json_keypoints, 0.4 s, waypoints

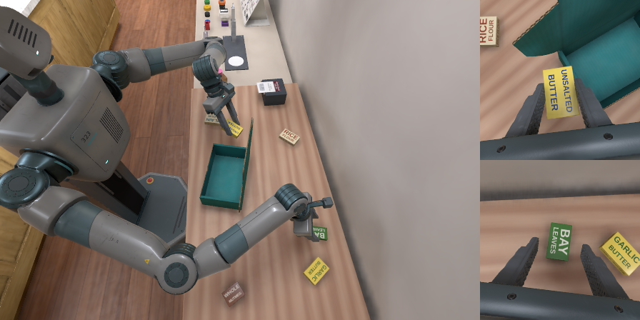R 871 -142 71, 50 0 -87, 1 -100 0, 70. L 524 189 156, 36 -16 -92, -39 -92 1, 47. Base. Camera 637 -381 878, -7 51 -86, 99 15 0
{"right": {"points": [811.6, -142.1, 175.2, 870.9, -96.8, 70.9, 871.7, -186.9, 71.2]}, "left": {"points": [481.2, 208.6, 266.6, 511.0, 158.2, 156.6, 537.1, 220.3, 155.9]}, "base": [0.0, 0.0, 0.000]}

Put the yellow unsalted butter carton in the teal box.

{"right": {"points": [811.4, -142.8, 175.4, 870.6, -97.5, 71.1, 871.5, -187.5, 71.4]}, "left": {"points": [477.1, 78.8, 212.6, 545.9, 47.2, 114.2, 545.9, 110.3, 114.2]}, "base": [0.2, -0.1, 0.000]}
